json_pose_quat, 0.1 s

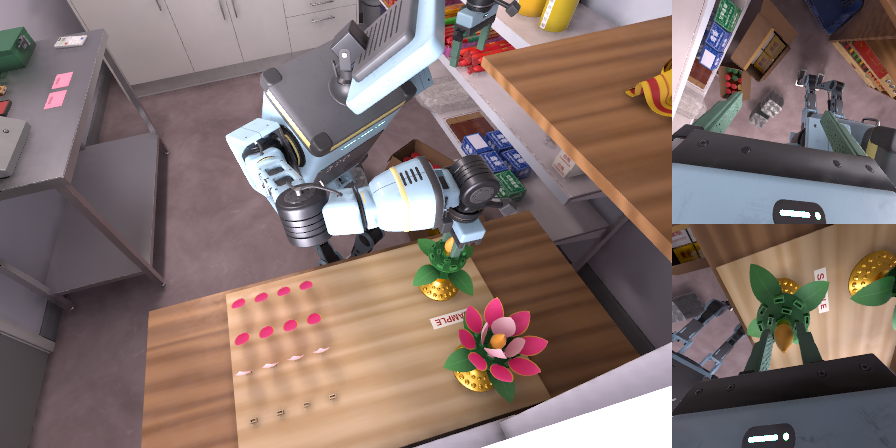R 543 -78 196, 1 0 -100, 88 -48 1, 33. L 213 362 341, 0 0 -100, 0 -100 0, 110. Base. Camera 737 -523 890, -49 34 -81, 65 76 -7
{"right": {"position": [0.543, -0.078, 0.196], "rotation": [0.003, 0.860, 0.511, 0.001], "gripper": 0.033}, "left": {"position": [0.213, 0.362, 0.341], "rotation": [0.000, 1.000, 0.000, 0.000], "gripper": 0.110}, "base": [0.000, 0.000, 0.000]}

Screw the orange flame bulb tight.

{"right": {"position": [0.543, -0.077, 0.195], "rotation": [0.002, 0.716, 0.698, -0.001]}}
